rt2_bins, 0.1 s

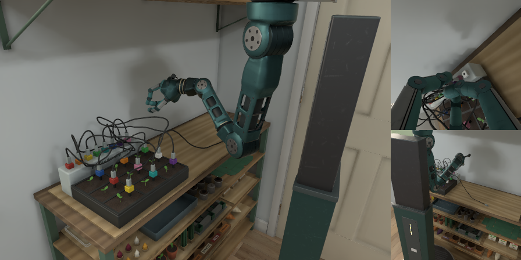R 544 -98 1104, 75 15 -65, -65 -6 -76, 17, tips 0 -16 152, -11 -6 132, -19 11 152. Base. Camera -101 779 1476, 41 -82 -41, -89 -46 3

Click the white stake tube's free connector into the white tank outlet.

0 119 115 134 116 126 120 227 128 128 128 128 128 128 128 128 128 128 128 128
